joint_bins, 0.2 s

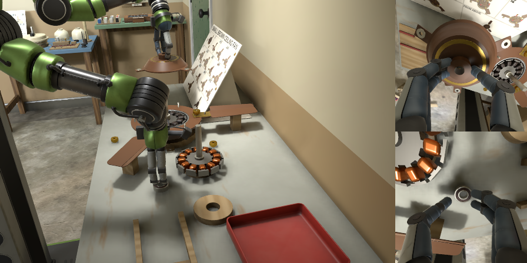R joints 20 -10 83 39 -82 74, 371 -254 41, -1 -2 -100, -21 -98 2, 35, tips 0 -26 145, 12 26 147, -12 25 146. L joints 13 1 102 39 -102 97, 471 250 217, -1 4 -100, 20 -98 -4, 33, tips 0 25 145, 12 -25 147, -12 -26 147. Torso joints 833. Base. Camera 312 -995 526, 19 87 -45, 97 -23 -4

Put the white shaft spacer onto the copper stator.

106 123 148 129 131 155 57 128 131 127 128 126 127 128 126 127 128 128 128 128 128 128 36 128 128 128 128 128 128 128 128 128 128 128 128 128
